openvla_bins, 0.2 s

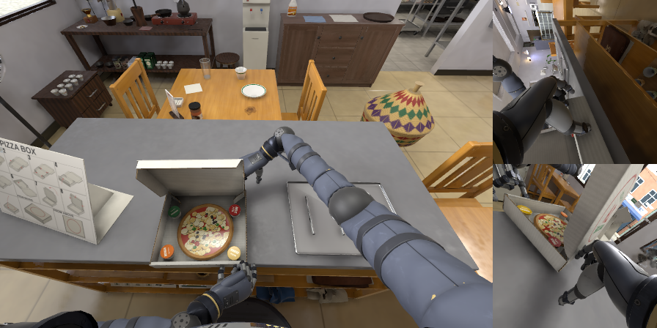R -6 75 736, -24 70 67, -87 16 -47, 63, tips 15 -12 123, 14 88 126, 6 44 74, -10 40 66, -21 39 59. L -25 305 587, -3 -20 98, -100 4 -2, 51, tips 20 -1 124, 15 -92 125, 6 -43 74, -10 -40 66, -21 -39 59. Base. Camera 679, 0 -64 -77

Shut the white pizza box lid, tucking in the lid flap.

128 128 128 128 128 128 189 128 128 128 128 128 128 128 128 128 128 128 128 128 128 128 128 128 128 128 128 128 113 128 128 128 128 128 128 128 128 128 128 128 128 128 128 128 128 128 128
